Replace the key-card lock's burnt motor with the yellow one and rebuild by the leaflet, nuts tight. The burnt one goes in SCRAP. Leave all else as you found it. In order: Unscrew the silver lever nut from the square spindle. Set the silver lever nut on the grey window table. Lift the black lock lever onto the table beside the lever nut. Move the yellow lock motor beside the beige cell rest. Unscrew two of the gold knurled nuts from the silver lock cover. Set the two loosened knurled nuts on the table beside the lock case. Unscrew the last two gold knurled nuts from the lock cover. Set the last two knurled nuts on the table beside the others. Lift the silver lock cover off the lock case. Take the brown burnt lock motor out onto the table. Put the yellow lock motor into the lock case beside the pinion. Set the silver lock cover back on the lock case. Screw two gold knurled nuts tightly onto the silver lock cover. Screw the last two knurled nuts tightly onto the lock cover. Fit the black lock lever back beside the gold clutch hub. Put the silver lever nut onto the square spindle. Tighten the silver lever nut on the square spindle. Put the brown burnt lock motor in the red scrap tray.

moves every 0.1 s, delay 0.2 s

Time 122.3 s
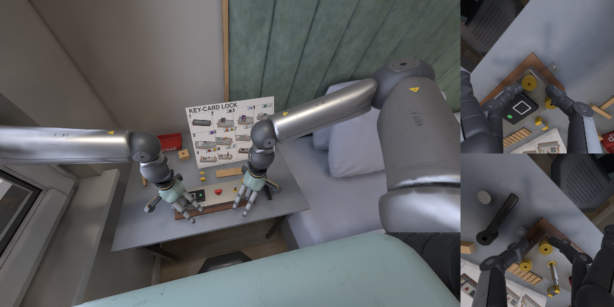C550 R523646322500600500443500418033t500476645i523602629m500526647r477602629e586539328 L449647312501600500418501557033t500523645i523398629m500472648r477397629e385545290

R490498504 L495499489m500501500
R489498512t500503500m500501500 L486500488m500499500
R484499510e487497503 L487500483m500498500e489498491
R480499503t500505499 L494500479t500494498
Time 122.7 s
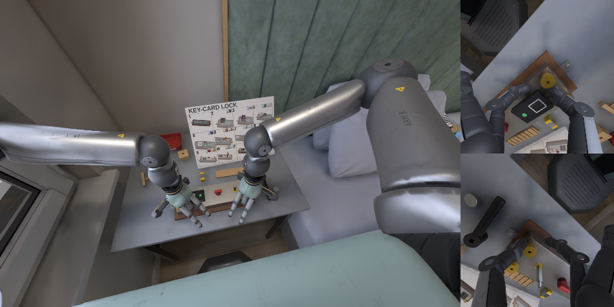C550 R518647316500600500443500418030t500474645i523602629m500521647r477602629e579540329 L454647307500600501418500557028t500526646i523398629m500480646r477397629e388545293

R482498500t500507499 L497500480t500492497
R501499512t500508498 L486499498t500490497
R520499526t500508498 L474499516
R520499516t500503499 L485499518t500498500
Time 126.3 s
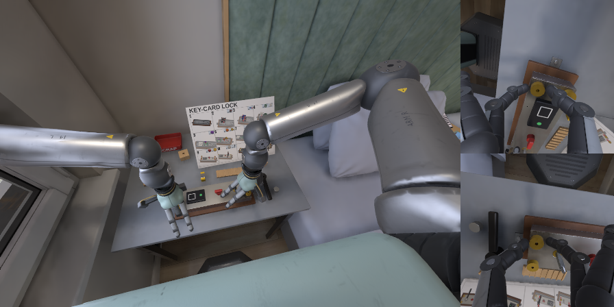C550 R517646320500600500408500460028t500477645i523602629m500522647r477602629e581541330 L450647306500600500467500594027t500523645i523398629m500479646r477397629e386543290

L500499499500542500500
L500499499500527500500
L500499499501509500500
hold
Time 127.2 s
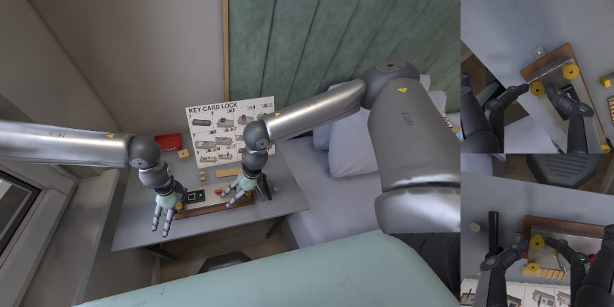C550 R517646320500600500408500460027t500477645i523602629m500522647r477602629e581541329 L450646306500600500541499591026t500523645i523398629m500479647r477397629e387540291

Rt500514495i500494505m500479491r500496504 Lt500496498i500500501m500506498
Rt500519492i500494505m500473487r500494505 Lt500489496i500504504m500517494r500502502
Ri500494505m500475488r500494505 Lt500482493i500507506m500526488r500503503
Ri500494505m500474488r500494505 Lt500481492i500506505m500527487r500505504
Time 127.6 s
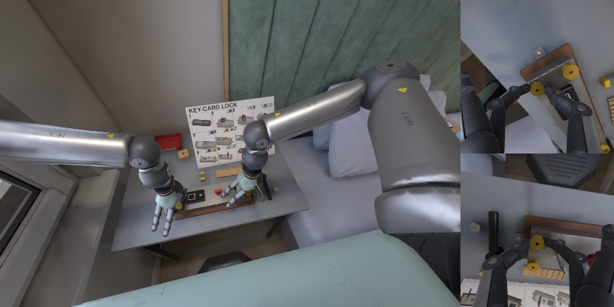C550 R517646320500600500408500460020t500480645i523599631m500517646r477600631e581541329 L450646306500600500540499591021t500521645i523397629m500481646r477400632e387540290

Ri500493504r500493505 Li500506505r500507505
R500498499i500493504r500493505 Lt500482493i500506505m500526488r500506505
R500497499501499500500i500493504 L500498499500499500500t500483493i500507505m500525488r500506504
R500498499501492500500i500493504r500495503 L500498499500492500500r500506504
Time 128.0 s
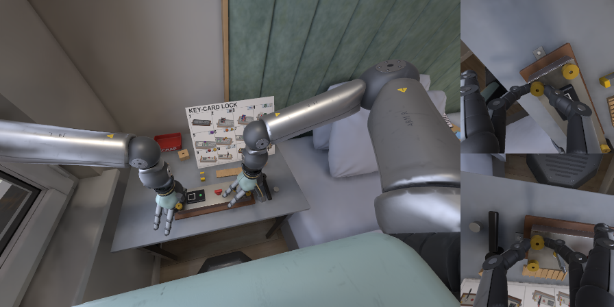C550 R517646320500600500408500460018t500481644i523592638m500517645r477593637e581541329 L450646306500600500540499591018t500519644i523404635m500483646r477406636e387540290

R500499499500483500500 L500498499500483500500
R500499499500469500500i500493503 L501499499500469500500t500484494i500503502m500525489r500504502
R500499500500457500500i500494503r500497501 L501499499500457500500e498504500
R500499500500451500500 L500499499500451500500i500503501r500502501
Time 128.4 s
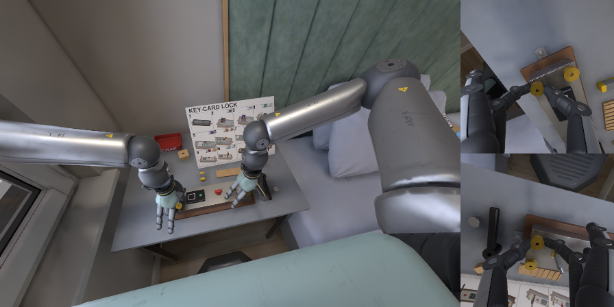C550 R517646320500600500414500449018t500481644i523583642m500517645r477586641e581540329 L450646306500600500528500596018t500519644i523411640m500483646r477413641e386540290

R500499499500450500500r500497502e497493500 L500499499500450500500i500501501r500504502
R500499499500450499500r500495502 L500499499500450500500i500502501m500524489
R500499499500451499500 L500499499499451500500i500503501
R500499499499450500500r500498501e497493499 L500500499500450500500t500485494i500499499r500503501e499504500
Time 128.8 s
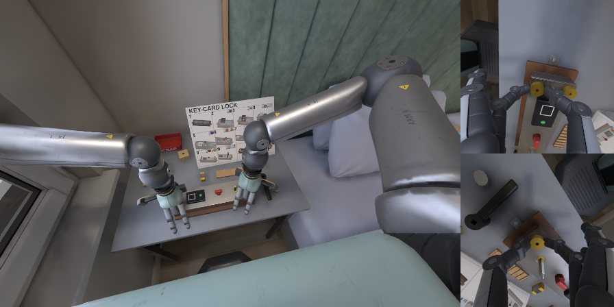C550 R517646320500600500468500405018t500481644i523578645m500517645r477583643e580538329 L450646306500600501459500591018t500519644i523414641m500483646r477416643e385543290

R500499499499453500500r500498501 L500499499500453500500
R500497499500470500500 L501497499500470500500
R500496499 L500497499r500502501
L500498499
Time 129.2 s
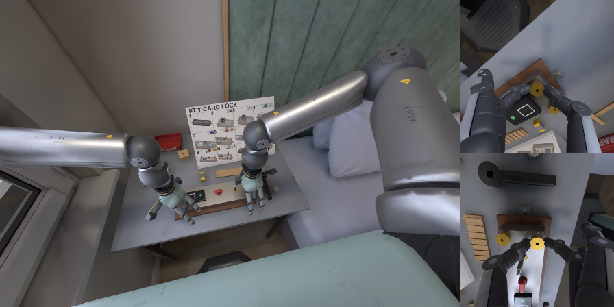C550 R517645320500600500540500408018t500481644i523577645m500517645r477579645e578535329 L450646306500600500409500541018t500519644i523417644m500483646r477421644e385544290

hold
hold
R500488499 L501488499
R497478497500497500500 L502479499500503500500e503478499
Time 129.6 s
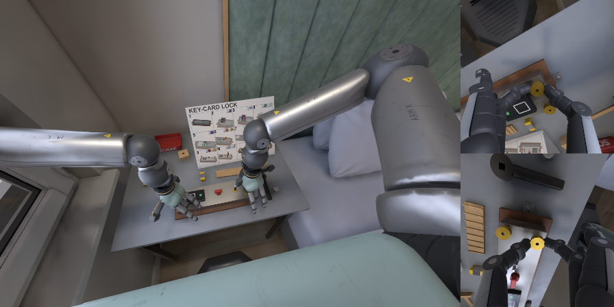C550 R517645320500600500547500412018t500481644i523577645m500517645r477578645e578534329 L450645306500600500405500532018t500519644i523416643m500483646r477422645e385545290

R484479487500483500500 L508479497500516500500e510471503
R473487476500467500500 L515484495500531500500e514479507
R475502467500456500500 L519491495500541500500e518490511
R484517463500453500500 L519498495500545500500e518494512
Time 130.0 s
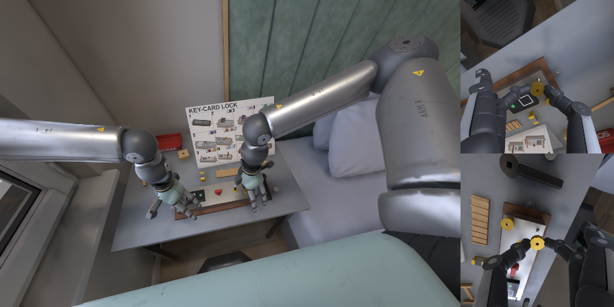C550 R514638318500600500556500417018t500481644i523577645m500517645r477577645e576530328 L451639306500600500409500542018t500519644i523416643m500483646r477423645e386537290

R494531471500455500500 L519501493500546500500e520497512
R501538483500461500500 L519502490500546500500e518498511
R502534492500476500500 L516505487500547500500e514499509
R501525497 L511508485500546500500
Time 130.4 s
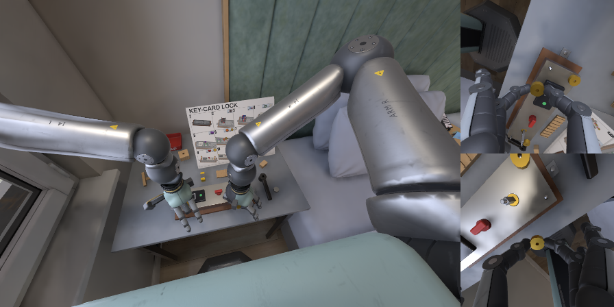C550 R507645305500600500596500471018t500481644i523577645m500517645r477577645e561533332 L460638304500600500454500589018t500519644i523416643m500483646r477423645e394534295

R500518499 L507511484500547500500e507511507
R500512499 L504514485500547499500
R500508500 L502516488500546499500
R501505499 L502518491501546500500
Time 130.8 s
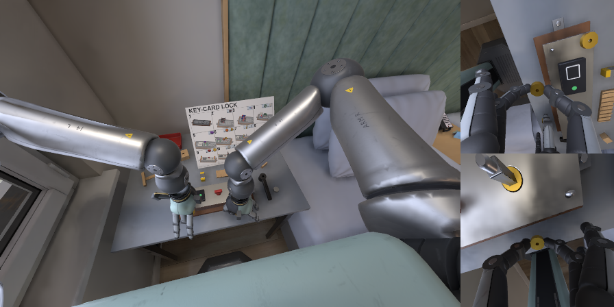C550 R507657303500600500600500492018t500481644i523577645m500517645r477577645e557542333 L465641298500600500523500597018t500519644i523416643m500483646r477423645e400535298

R501502499 L501520495501542500500
L500522498500536500500e505512504
L500522499500521500500e505512504
L500520499
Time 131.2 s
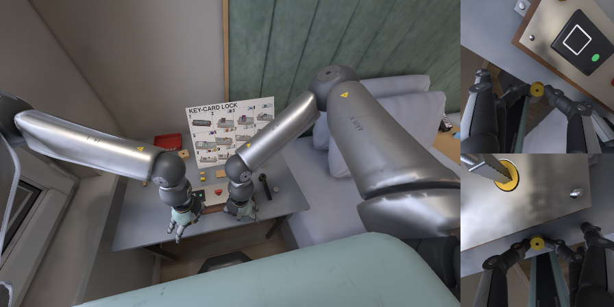C550 R507660303500600500600500491018t500481644i523577645m500517645r477577645e557544333 L465650294500600500579500562018t500519644i523416643m500483646r477423645e402541301

L500515499
L500510500
L500507499
L500504499
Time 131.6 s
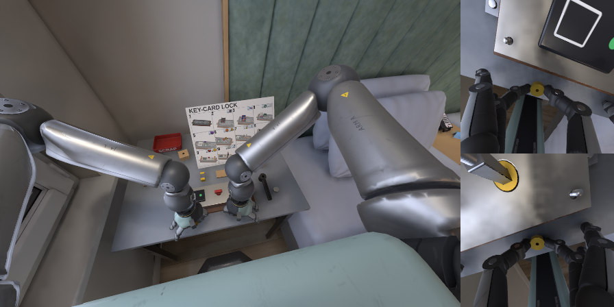C550 R507660303500600500600500491018t500481644i523577645m500517645r477577645e557544333 L465658294500600500589500546018t500519644i523416643m500483646r477423645e404546302

L500502499
hold
hold
Rt500509497m500486495 L501500499500501500500t500492498i500498499m500513496
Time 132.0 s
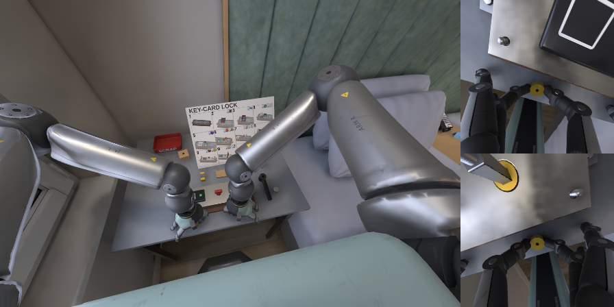C550 R507660303500600500600500491018t500481644i523577645m500517645r477577645e557544333 L465660294500600500589500546018t500519644i523416643m500483646r477423645e404548302

Rt500499500m500499500 Lt500499500i500499500m500501500
Rm500501500 Lt500501500m500499500
Rt500499500
Rt500499500 Lt500501500i500501500
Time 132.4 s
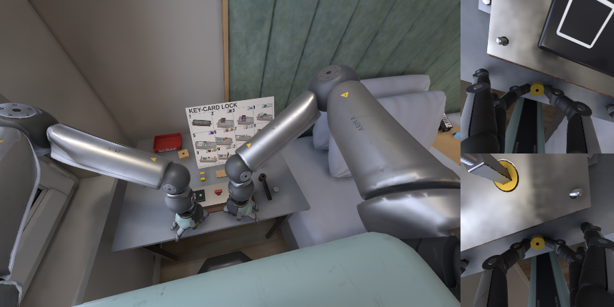C550 R507660303500600500600500491021t500480644i523577645m500519646r477577645e557544333 L465660294500600500589500545020t500520645i523416643m500482646r477423645e404548302

Rm500500499 Lt500502500i500499500m500499500r500498499
Rt500497500m500502499 Lt500505500i500496498m500495500r500495498
Rt500496500 Lt500506500m500495500
Lm500495500
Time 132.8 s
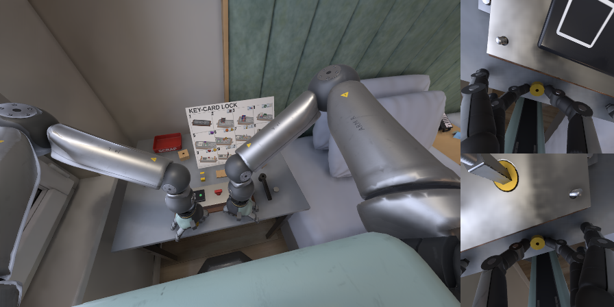C550 R507660303500600500600500491023t500479644i523577645m500520646r477577645e557544334 L465660294500600500589500545022t500521644i523415643m500481646r477422645e404548302

Rt500497500 Lt500504500m500496500
R500496499 L500497499t500503500
R500491499 L500491499
R500490499i500510495m500501501r500510495 L500490499t500497500i500485488m500506499r500481487
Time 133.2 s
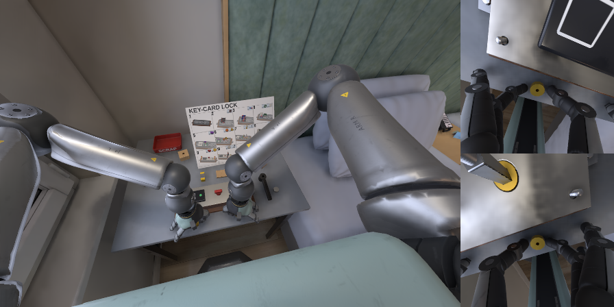C550 R507660303500600500600500491028t500476644i523577645m500521645r477577645e557544333 L465660294500600500589500545031t500525644i523413641m500476646r477418643e404548302

Rt500500501i500516491m500502501r500514492 L500494499t500488497i500487490m500519494r500485490
Rt500499501i500519489r500514492 Lt500501501i500487489m500500501r500485488
R500499500i500515490r500513491 Lt500503501i500492493
Ri500509493r500512491
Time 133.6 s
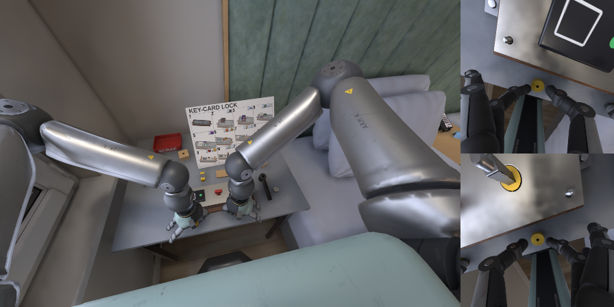C550 R507657303500600501600500491030t500475644i523589639m500523646r477588640e557542333 L465657294500600500589500545017t500521643i523405635m500486643r477404634e404546302

R500494499t500501500i500505495m500499500r500509493 L500494499t500503501m500494501
R500484499t500506498i500501499m500492498r500503498 L500485499t500505500i500498498m500494500
R500474501500504500500t500502500i500503497m500498500r500502498 L500474501500499500500t500504500i500498498
R500467502500513500500t500499500i500503498m500502501r500501499e510474495 L500464504500497500500
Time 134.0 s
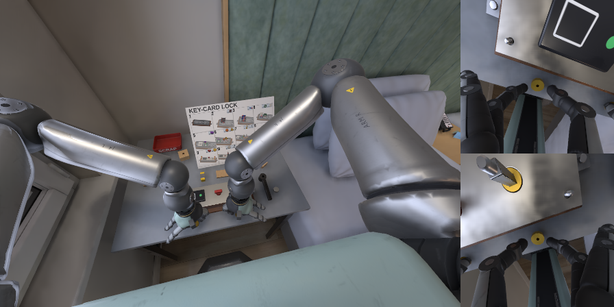C550 R507655303500600500600500491030t500475645i523599633m500523646r477601630e558541333 L465656294500600500589500545032t500526645i523402633m500476647r477398629e404545302

R499466508500525501500t500498501i500504496e513474493 L497462513500495500500i500498498m500499500
R497471517500537500500r500503497 L491468525500492500500
R499478526499544500500 L483478534500490500500i500497497
R503486531500545500500 L474489537500490500500e482491486
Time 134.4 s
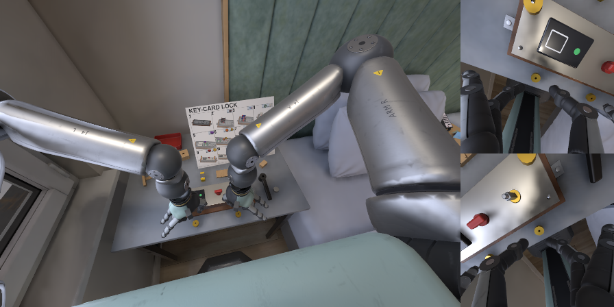C550 R507642306500600501594501465029t500476645i523601631m500522646r477600631e562531331 L464641299500600501586500550039t500529645i523404635m500472647r477398629e400535299

R508493533500545500500 L470496536500491500500i500495496
R511497533500546500500 L470498532500491500500
R513499532500546500500e517504497 L475501525500493500500i500495496
R513499532501544500500 L483505517i500496496
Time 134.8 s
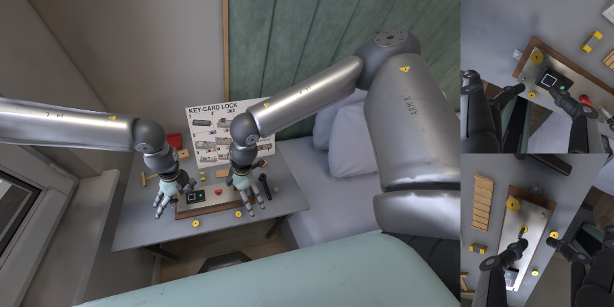C550 R509637320500600500550500414029t500476645i523602629m500523647r477600631e571529329 L453637314500600500578500563039t500529645i523404635m500472647r477398629e392530292

R512501528501534500500 L490505509i500496497
R509505520500516500500
R506505512 L500500500
R502502504
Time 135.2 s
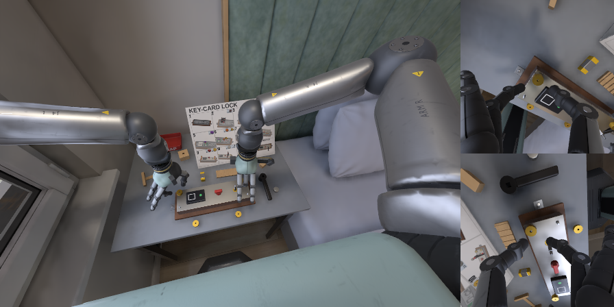C550 R514637333500600500496500400029t500476645i523602629m500523647r477600631e578531328 L446639321501600500575500566039t500529645i523399631m500472647r477398629e388532290

R500500500
hold
hold
R500507498501501500500 L501506499500511500500t500497500m500503500
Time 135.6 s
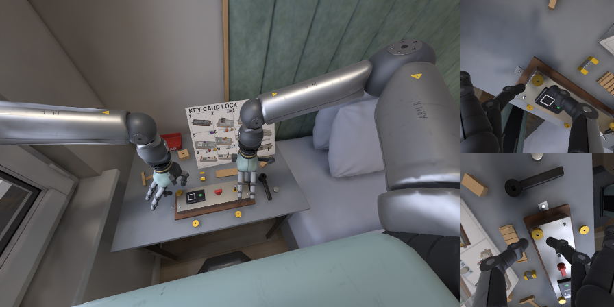C550 R515638335500600500495500400029t500476645i523602629m500523647r477600631e579532328 L446639321500600500575500566039t500529645i523397629m500472647r477398629e388532290

R499514498501503500500 L501514499500520500500m500504499
R499515498 L501516499500517501500t500486497i500504503m500520494r500501501
R499513499500501500500 L500513499500510501500t500498500i500500499m500502500r500499500
R500510499 L501510498500505500500t500495499i500499500m500506499r500500501
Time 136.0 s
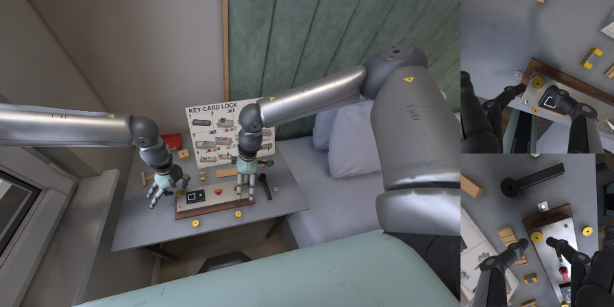C550 R514642335500600500493500400029t500476645i523602629m500523647r477600631e578534329 L447643321500600500586500551034t500527645i523398629m500476646r477398629e389533291

R500507499 L501507499t500503501m500493503r500499500
R500503499 L500503499
Lm500495502
hold
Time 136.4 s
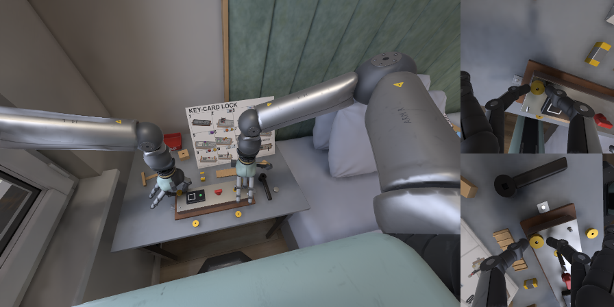C550 R514646335500600500492500400029t500476645i523602629m500523647r477600631e577538330 L447647321500600500589500545025t500523644i523398629m500480646r477397629e391536293

Lm500499500
Rt500502500m500498500r500503498 Lt500499501m500503500r500499499
Rt500505500m500495500 Lt500496501m500506500
Lt500495500
Rt500505500m500495500 Lt500494500m500505500
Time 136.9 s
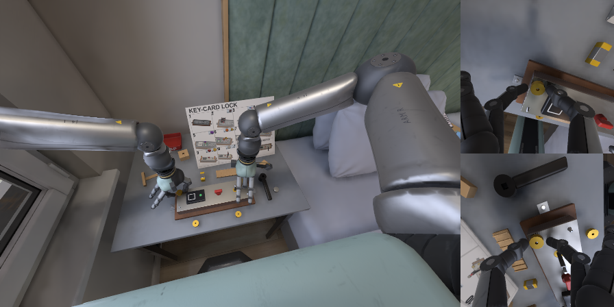C550 R514646335500600500492500400028t500477645i523602629m500522647r477601631e577538330 L447647321500600500589500546028t500524645i523398629m500478647r477399631e390536292

Rt500506498i500499501m500491497r500499501 Lt500493498i500501501m500510497r500499499
Rt500515494i500496503m500478490r500494505 Lt500485494i500506505m500523490r500502501
Rt500523489i500494505m500467482 Lt500479490m500532483r500505504
Rt500523489i500494505m500467482r500494505 Lt500482492i500506505m500526487r500506505
R501499499500498500500t500525488i500494505m500466481r500494505 L500499499501498500500t500482493i500506505m500525488r500505504
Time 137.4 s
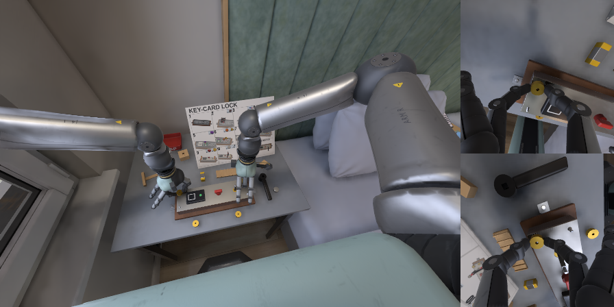C550 R514646335500600500492500400020t500480645i523601630m500517646r477601631e577538330 L447647321500600500589500546019t500520645i523399631m500483647r477401632e390536292

R500498499500489500500t500524489i500493505r500493505 L500499499501489500500t500483493i500507505r500504502
R500498499500478499500i500493504r500493505 L500499499500478500500i500507505m500525489r500503502e501502501
R500498499500473499500i500493504r500494504 L500499499500473500500m500524489r500503502
R500498499500472500500i500493504r500494504e496494500 L500499499500472500500t500484494i500505503r500505503
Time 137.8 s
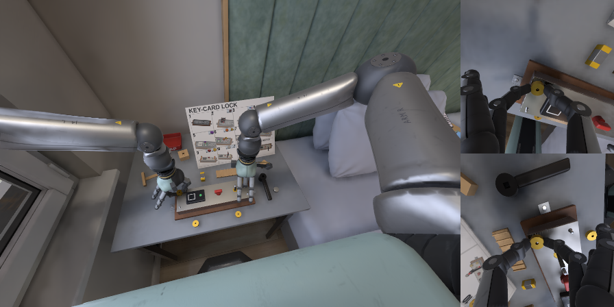C550 R514647335500600500499500400018t500481644i523594636m500516646r477593637e577538330 L447647321500600500586500552017t500519645i523407637m500484646r477409639e390537292

R500498499500473500500 L500499499500472500500
R501498499500475500500i500495503r500498501 L500499499500474500500
R500498499500484500500i500495503 L500499499500484500500i500503502m500523490r500503501
Ri500495503
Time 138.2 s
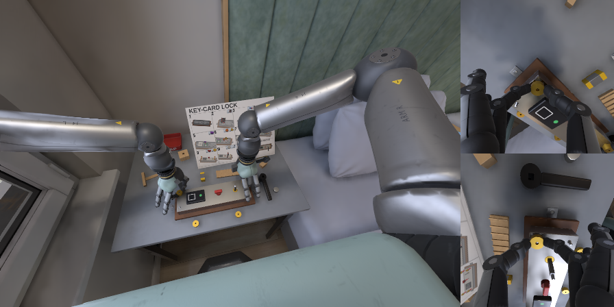C550 R514647335500600500540500408018t500481644i523585641m500517646r477586642e575536330 L447647321500600500557500582018t500519645i523414641m500484646r477414642e389538292

Ri500495503r500498501 Lr500503501
Lt500485494i500500499r500504502
Li500499499m500522490r500505502
Li500501500
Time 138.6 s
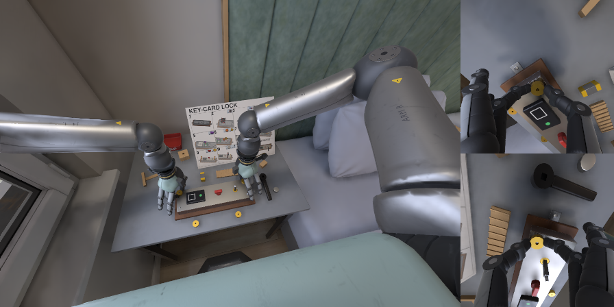C550 R514647335500600500552500415018t500481644i523580644m500517646r477585642e575535330 L447647321500600500545500589018t500519645i523416643m500484646r477418643e389539292

R500498498 Li500504502
R500497498
Rr500498501
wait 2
R500497498500489500500e498494499 L500499499501489500500
R500497498500478500500 L500499499501479500500
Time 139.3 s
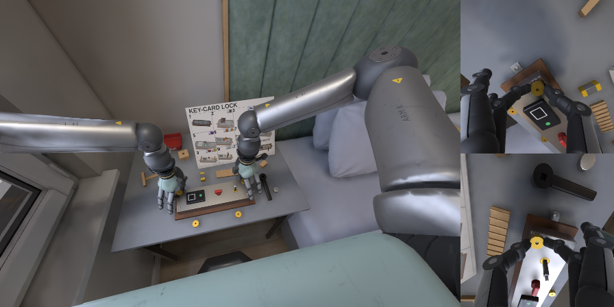C550 R514647335500600500552500415018t500481644i523578645m500516646r477582644e575535330 L447647321500600500545500589018t500519645i523420644m500484646r477423645e389539292

R500497498500474500500 L500499499500475500500
R500497499500477500500 L500499499500477500500
R500497499500485500500 L500499499500485500500
hold
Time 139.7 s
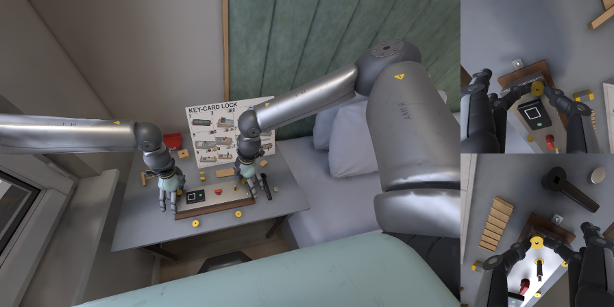C550 R514646335500600500572500430018t500481644i523578645m500516646r477582644e574532329 L447647321500600500522500598018t500519645i523420644m500484646r477423645e388540292

hold
L500499499500489500500e501500501
L500499499500479500500
L500500499501475500500
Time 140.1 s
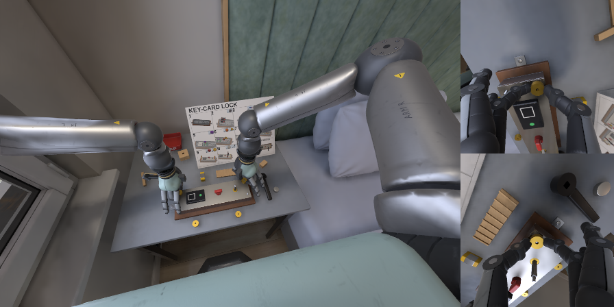C550 R514646335500600500580500441018t500481644i523578645m500516646r477582644e574532329 L447647321500600500509500600018t500519645i523420644m500484646r477423645e388541291

L500499499501476500500
L500499499500486500500t500484494i500502500m500523490
L500500499500495500500
hold
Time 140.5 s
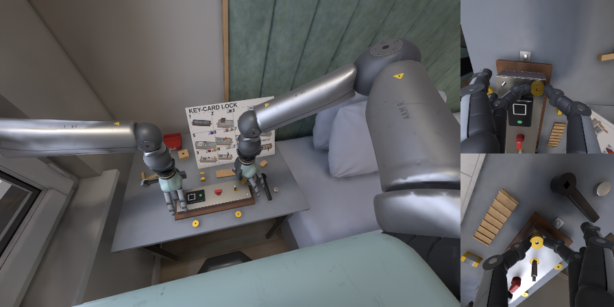C550 R514647335500600500580500440018t500481644i523578645m500516646r477582644e574532329 L447647321500600500475500597018t500519645i523420644m500484646r477423645e387543291

hold
Rt500518492m500473487 Lt500488496m500518493
Rt500506498m500490497 Lt500496499m500506498
Rt500499500m500500501 Lt500501500m500499500
Rm500500499
Rt500499500m500500499 Lt500501500
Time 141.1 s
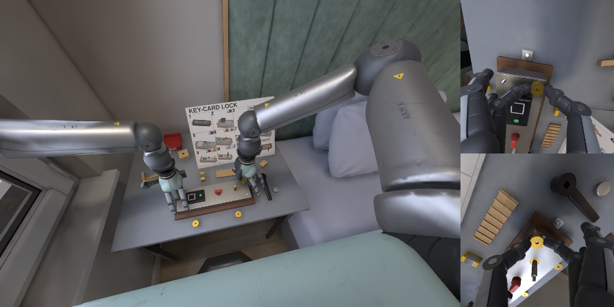C550 R514647335500600500580500440019t500481644i523578645m500517646r477582644e574532329 L447647321500600500471500596018t500519645i523422645m500483647r477423645e387543291

Rm500500499 Lm500500499
Rt500499500m500501500 L500499499t500503500i500498499m500497500r500498499
R500500499m500501499 Lm500496500
Rm500500499 Lm500497500
Li500490495r500489495
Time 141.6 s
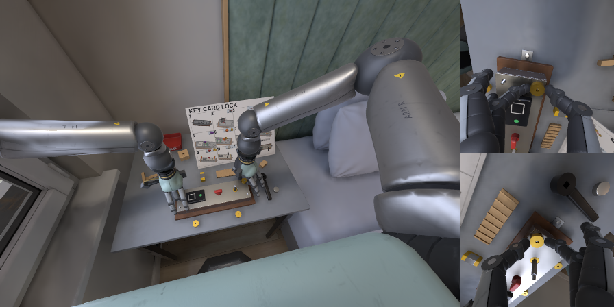C550 R514646335500600500580500440023t500479645i523578645m500520646r477582644e574532329 L447647321500600500471500596023t500522645i523422644m500481646r477422645e387544291

L500499499500504500500i500487493r500486492
R500499499500498500500 L500499499500524500500i500484490r500486492
R500499500500497500500 L500499500500546500500i500489492r500487491e504490502
R498499505500498500500 L500499499500556500500i500491494r500490492
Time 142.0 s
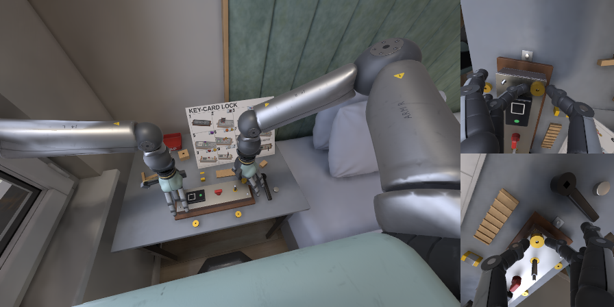C550 R514646335500600500580500440024t500478645i523578645m500520645r477582644e574532329 L447647321500600500473500596028t500524645i523413640m500478646r477413640e387543291

R496499510500499500500 L501499500500553500500i500494496
R495499513m500498500 L506500502500533500500i500496497r500496497
R498499513 L511500505500512500500
R515499500m500491499 L515499504i500499499
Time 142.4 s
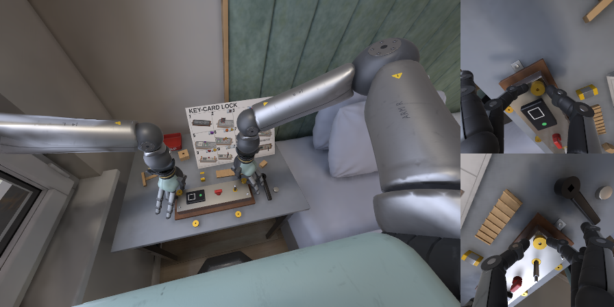C550 R513646337500600500582500443028t500478645i523578645m500524646r477582644e573532330 L447647321500600500545500589028t500524645i523399631m500478646r477401633e389540292

R528499484m500489498 L514499500m500503500
R517499483i500506497m500496499r500505497e523508496 L501499484m500507499
R496500489t500499500i500513493m500501500r500511493e501511502 L486499470m500508499e481497486
R487500487t500502499r500510494 L483499482i500498498m500503500
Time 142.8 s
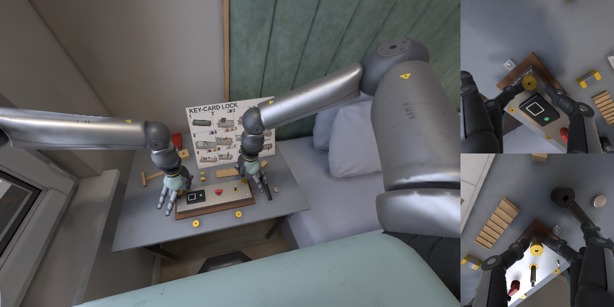C550 R519646337500600500582500443024t500478645i523578645m500519646r477582644e579532328 L452647322500600499555501584034t500524645i523398630m500472647r477398629e394540295

R487500482t500504499m500503501 L488500501
R495501478 L490500509t500494499m500499500
R499501481t500508498m500501500 L486499509t500493499
R487500499t500509498 L482500502t500492498
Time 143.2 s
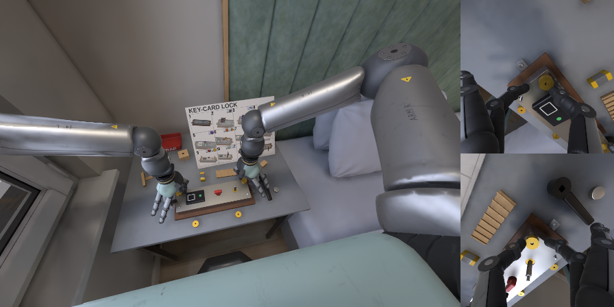C550 R516646333500600501582501443031t500472646i523590639m500520646r477592638e578534329 L448647317501600500555500584032t500529646i523399631m500479647r477397629e388538291

R473500517t500509498 L483500499t500490498
R483499517t500504499i500502498r500502499 L497501512t500489497
R503499508t500499500i500507495m500501500r500506496 L515500525t500489497
R513499508t500497501i500507495 L520498516t500496499
